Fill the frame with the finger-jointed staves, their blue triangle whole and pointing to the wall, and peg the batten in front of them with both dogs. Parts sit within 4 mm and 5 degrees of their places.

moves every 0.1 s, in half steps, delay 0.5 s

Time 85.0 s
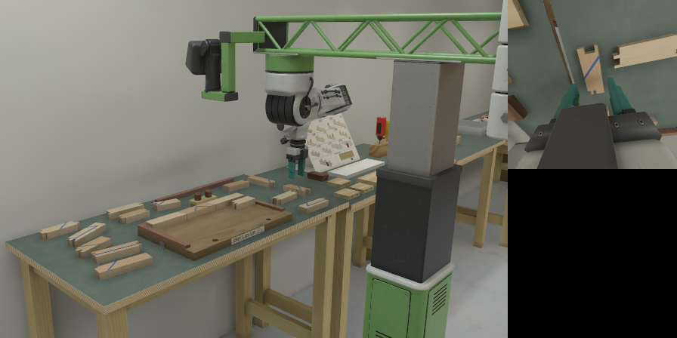C516 R548653779500600500435500424056e574560704

R499556497
R501548498
R498536499
R500518500
R500506500
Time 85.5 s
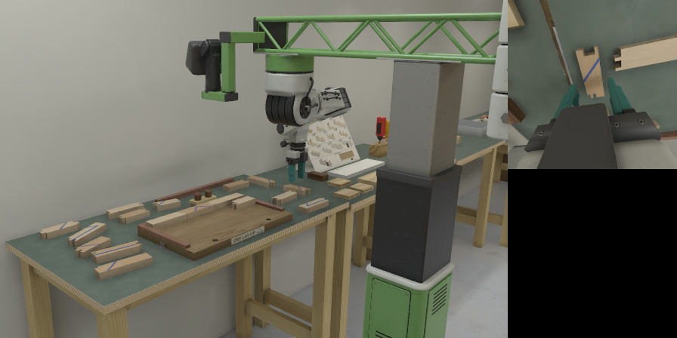C516 R548659778500600500435500424056e573566704

hold
R500500500500500500460
R500500500500500500460
R500498500500500500460
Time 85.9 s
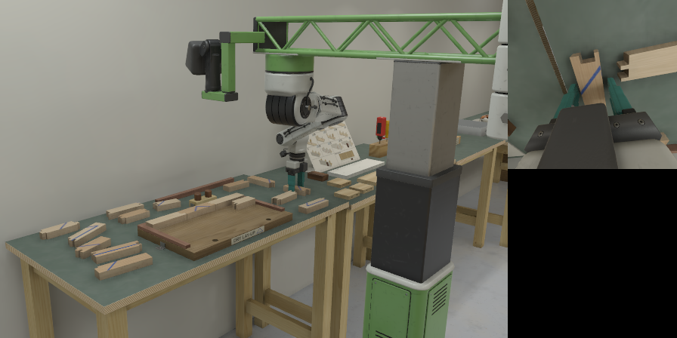C516 R547669778500600500436500424056e570572704

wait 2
R501500498500500500460
R500500500500500500490
R500500500500500500490
R500500500500500500490
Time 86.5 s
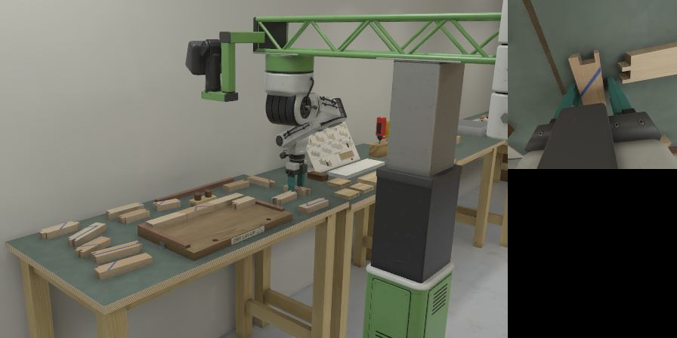C516 R548669778500600500436500424051e570572704

hold
hold
hold
hold
hold
